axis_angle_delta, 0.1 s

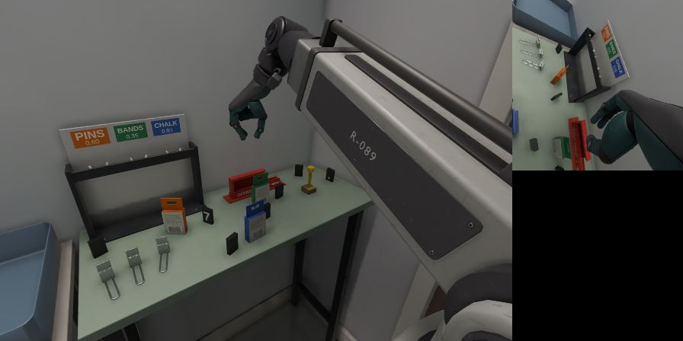R 606 -60 238, 7 -23 -97, 75 66 -11, 20, tips 16 30 121, 23 65 122, 6 65 122, -9 32 78, -18 32 70. Base. Camera 84 252 424, 76 -48 -43, -54 -84 -1

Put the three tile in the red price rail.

position: 1.1 -2.1 -1.9; rotation: -0.30 -0.13 0.94 6.9; gripper: 1.7; thumb: -0.1 -0.3 0.1; index: 0.1 0.3 0.0; middle: 0.0 0.3 0.1; ring: 0.0 0.0 0.1; little: 0.0 0.0 0.1
